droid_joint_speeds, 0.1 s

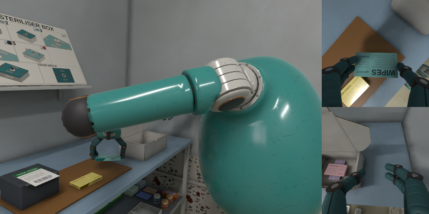R joints 27 34 11 118 -142 96 -83, 514 -334 163, 64 11 -76, 17 -99 0, 44, tips 0 -31 145, 12 30 147, -12 30 147. L joints 64 55 -58 105 -112 74 -76, 492 152 74, 24 -19 -95, -73 -69 -4, 90, tips 0 57 146, 12 -47 147, -12 -54 147. Torso joints 483. Base. Camera -129 742 398, 54 -83 -14, -84 -55 5

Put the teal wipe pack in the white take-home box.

[0.00, 0.00, 0.00, 0.00, 0.00, 0.00, 0.00, 0.65, 0.000, 0.000, 0.000, 0.000, 0.000, 0.000, 0.000, 0.000, 0.000, 0.39, -0.35, 0.02, 0.12, -0.24, 0.56, 1.31, 0.40, 0.000, 0.030, -0.003, 0.000, -0.020, -0.010, 0.000, -0.020, 0.000, 0.000, 0.000, 0.000, 0.00]
